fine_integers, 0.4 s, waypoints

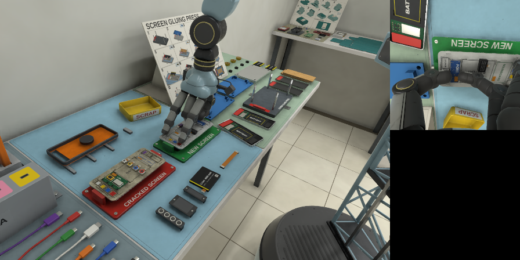R 638 -153 839, 2 2 -100, 63 78 2, 11, tips 0 -18 157, 30 118 162, 0 16 160, -30 118 163. Camera 740 554 1285, -12 -82 -56, -99 7 10
63795,-15333,83866,10418,29546,343,1082,0,-1840,15739,3034,11830,16228,0,1572,16008,-3034,11793,16270

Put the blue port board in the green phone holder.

63801,-15343,83868,10417,29544,342,1201,0,-1940,15739,3034,11822,16236,0,1669,16016,-3034,11823,16238
